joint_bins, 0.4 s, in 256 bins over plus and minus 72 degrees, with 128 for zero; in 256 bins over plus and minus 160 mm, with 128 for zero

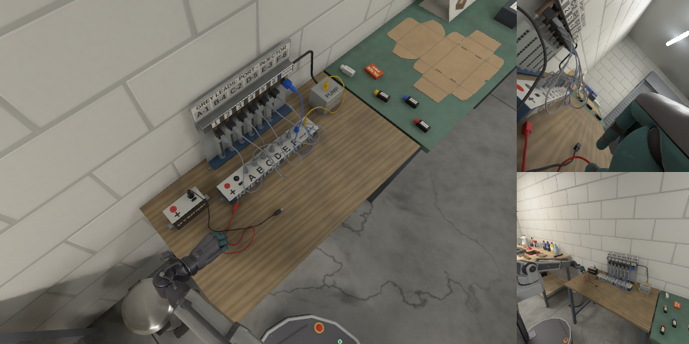R joints -25 70 149 -72 -96 107, 644 43 890, 8 -61 -78, 24 -75 61, 5, tips 15 30 122, 16 64 123, 7 36 87, -9 32 78, -18 32 70. Torso joints 696. Base. Camera 362 40 1949, 38 -20 -90, -50 -87 -2

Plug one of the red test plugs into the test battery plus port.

134 130 140 146 121 170 12 128 128 128 128 128 128 128 128 128 128 128 128 128 128 128 128 128 128 128
